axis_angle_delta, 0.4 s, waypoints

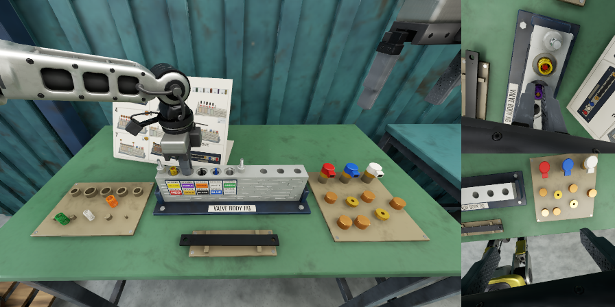R 350 -307 333, 0 0 -100, 0 -100 0, 110. L 460 55 123, 0 0 -100, 99 -13 0, 10. Base. Head -8 40. Camera 124 -11 441, 76 -10 -64, -13 -99 0

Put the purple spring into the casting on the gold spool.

right position: 0.0 0.0 0.0
left position: 0.0 0.0 0.0; gripper: 2.4
